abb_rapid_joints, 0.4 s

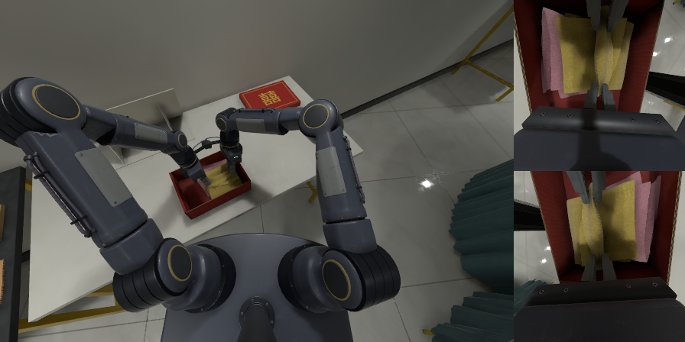R joints -12 80 35 65 -43 73 -61, 454 107 73, -31 5 -95, 85 46 -25, 11. L joints 18 42 8 110 -16 36 -57, 400 200 72, -13 -29 -95, -85 -45 26, 8. Torso joints 561. Base. Head 0 60. Camera 41 1 778, 50 0 -87, 0 -100 0
T_ROB_R: MoveAbsJ [-11.7,79.9,35.4,64.9,-43.0,73.2,-61.0], vmax, fine, tool0;
T_ROB_R: g_MoveTo 11.1;
T_ROB_L: MoveAbsJ [17.5,42.2,7.6,109.6,-16.4,36.5,-56.9], vmax, fine, tool0;
T_ROB_L: g_MoveTo 8.2;
Set_torso [561.1];
Set_base [0.0,0.0,0.0];
Set_head [0.0,59.9];

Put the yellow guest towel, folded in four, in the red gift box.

T_ROB_R: MoveAbsJ [-11.7,79.9,35.4,64.8,-42.9,73.3,-61.0], vmax, fine, tool0;
T_ROB_R: g_MoveTo 44.1;
T_ROB_L: MoveAbsJ [17.5,42.3,7.7,109.5,-16.3,36.6,-56.9], vmax, fine, tool0;
T_ROB_L: g_MoveTo 44.2;
Set_head [0.0,59.8];
